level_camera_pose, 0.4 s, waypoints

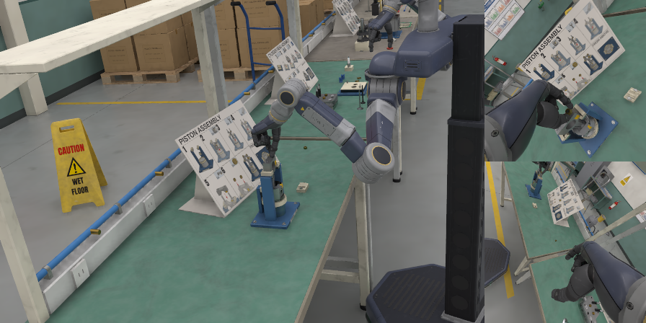R 496 521 2230, 0 100 0, -93 0 -38, 49, tips 15 3 125, 15 90 125, 6 44 74, -10 40 66, -22 39 60. L 5 658 1597, 0 100 1, 77 1 -64, 0, tips 6 -36 124, 25 -54 126, 7 -44 69, -10 -42 62, -22 -41 56. Base. Camera 874, -5 39 92, 99 13 0
R624630808500600500407500462049t500500500i500500500m500500500r500500500l500500500 L501665649500600501577501436000t500500500i500500500m500500500r500500500l500500500 B500500500

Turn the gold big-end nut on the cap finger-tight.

Rr500499499l501500499 L501665649500600501576501436008t507507500i494492500l501500499
